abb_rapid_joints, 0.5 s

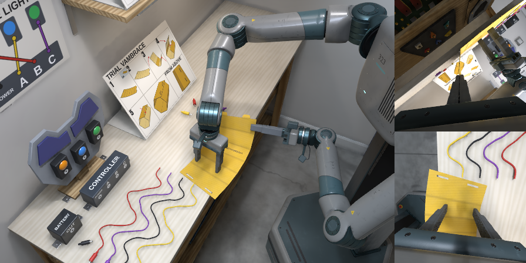R joints 79 30 -101 94 -101 74 26, 611 -141 13, 0 0 -100, 66 -75 0, 79. L joints 31 5 -102 111 -53 -77 50, 409 -222 71, 83 -54 -10, 51 70 50, 0. Torso joints 797. Base. Camera 832 626 1090, -15 -65 -75, -97 23 0
T_ROB_R: MoveAbsJ [78.9,29.5,-101.2,93.6,-101.3,74.1,25.5], vmax, fine, tool0;
T_ROB_R: g_MoveTo 79.0;
T_ROB_L: MoveAbsJ [30.8,4.8,-102.5,110.8,-53.2,-76.5,50.5], vmax, fine, tool0;
T_ROB_L: g_MoveTo 0.2;
Set_torso [797.1];
Set_base [0.0,0.0,0.0];

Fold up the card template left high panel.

T_ROB_R: MoveAbsJ [78.7,29.6,-101.3,93.4,-101.4,73.8,25.2], vmax, fine, tool0;
T_ROB_L: MoveAbsJ [26.5,15.4,-88.8,119.0,-47.3,-60.3,89.4], vmax, fine, tool0;
T_ROB_L: g_MoveTo 0.0;
Set_base [0.1,0.1,0.0];
